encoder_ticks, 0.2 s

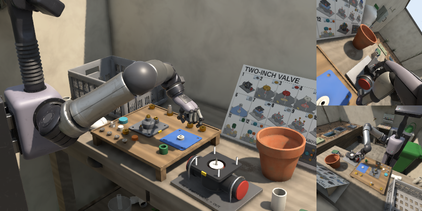R joints 132 35 47 102 91 92 -53, 504 -201 155, 0 -1 -100, 27 -96 1, 34, tips 13 7 96, 13 71 96, 5 37 62, -8 34 55. Torso joints 775. Base. Camera -179 -1133 768, 47 78 -42, 85 -53 -4
3554,2447,2579,3213,3079,3099,1449,34,13,7,96,13,71,96,5,37,62,-8,34,55,775,0,0,2048

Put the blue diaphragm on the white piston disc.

3529,2385,2617,3211,3079,3068,1437,30,13,9,94,13,72,96,5,37,63,-8,33,56,775,0,0,2048
